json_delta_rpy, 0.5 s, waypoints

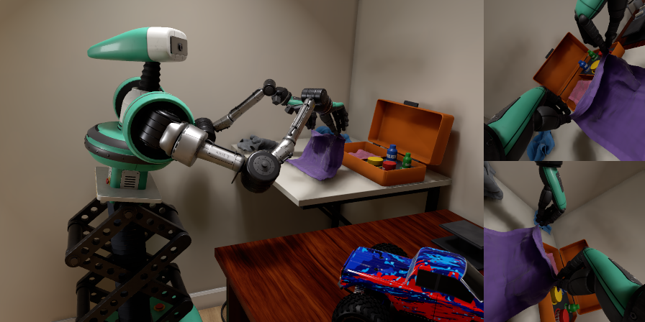R 696 -112 167, 49 0 -87, 58 74 33, 0, tips 14 38 126, 21 52 126, 4 48 124, -13 47 122, -27 49 109. L 699 77 142, 37 1 -93, -84 43 -33, 0, tips 16 -45 125, 21 -59 126, 4 -47 125, -13 -47 121, -28 -49 109. Base. Camera -102 -1298 498, 33 89 -31, 94 -35 1

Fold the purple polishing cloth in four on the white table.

{"right": {"position": {"x": 35.9, "y": -1.7, "z": -51.9}, "rotation": {"roll": 0.0, "pitch": 2.1, "yaw": -0.4}, "thumb": {"thumb_x": 1.4, "thumb_y": 10.7, "thumb_z": -3.0}, "index": {"index_x": -0.7, "index_y": -6.5, "index_z": -2.3}, "middle": {"middle_x": 0.1, "middle_y": -0.4, "middle_z": 0.5}, "ring": {"ring_x": 0.0, "ring_y": 0.4, "ring_z": 0.0}, "little": {"little_x": 0.1, "little_y": 0.0, "little_z": 0.0}}, "left": {"position": {"x": 31.2, "y": -1.2, "z": -49.2}, "rotation": {"roll": -1.7, "pitch": 3.0, "yaw": 3.8}, "thumb": {"thumb_x": 0.2, "thumb_y": -11.8, "thumb_z": -3.8}, "index": {"index_x": -0.8, "index_y": 9.9, "index_z": -3.3}, "middle": {"middle_x": 0.3, "middle_y": 2.1, "middle_z": -1.2}, "ring": {"ring_x": 0.0, "ring_y": 0.1, "ring_z": 0.0}, "little": {"little_x": -0.4, "little_y": -0.5, "little_z": -0.1}}, "base": {"forward": -0.1, "left": 0.0, "turn_left": 0.0}}
